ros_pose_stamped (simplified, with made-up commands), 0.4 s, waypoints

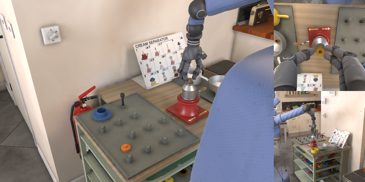R 706 -187 220, 0 0 -100, -15 99 0, 30, tips 0 -27 176, 15 26 178, -15 25 178. Base. Camera -288 521 849, 80 -33 -51, -39 -92 -3
pose: {position: {x: 0.7057, y: -0.1874, z: 0.2200}, orientation: {x: 0.077, y: -0.997, z: -0.001, w: 0.000}}
gripper: {position: 0.0299}
thumb: {thumb_x: 0.0000, thumb_y: -0.0269, thumb_z: 0.1764}
index: {index_x: 0.0152, index_y: 0.0258, index_z: 0.1779}
middle: {middle_x: -0.0152, middle_y: 0.0251, middle_z: 0.1778}
base: {forward: 0.0000, left: 0.0000, turn_left: 0.000}

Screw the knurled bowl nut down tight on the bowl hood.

pose: {position: {x: 0.7078, y: -0.1863, z: 0.2197}, orientation: {x: 0.444, y: -0.896, z: -0.002, w: -0.002}}
gripper: {position: 0.0303}
thumb: {thumb_x: 0.0000, thumb_y: -0.0267, thumb_z: 0.1764}
index: {index_x: 0.0152, index_y: 0.0255, index_z: 0.1779}
middle: {middle_x: -0.0152, middle_y: 0.0256, middle_z: 0.1777}
